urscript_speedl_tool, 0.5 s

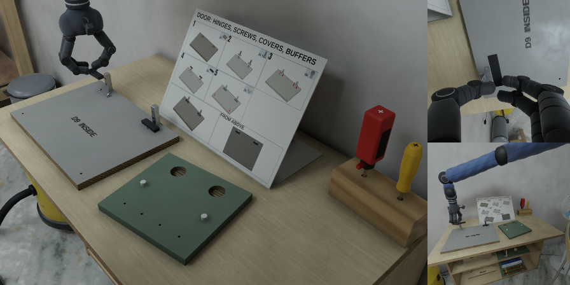R -351 558 1115, -1 100 -1, -89 -1 -46, 6, tips 0 -17 159, 15 15 160, -15 8 159. Base. Camera 662, -1 59 81, 100 1 0

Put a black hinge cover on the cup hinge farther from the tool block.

speedl(in_tool([-0.069, -0.003, 0.071, -0.01, 0.01, 0.07]), a=5)
rq_move(255)
set_thumb([0.000, 0.000, 0.000])
set_index([0.000, 0.000, 0.000])
set_middle([0.000, 0.000, 0.000])
set_base([0.000, 0.000, 0.000])
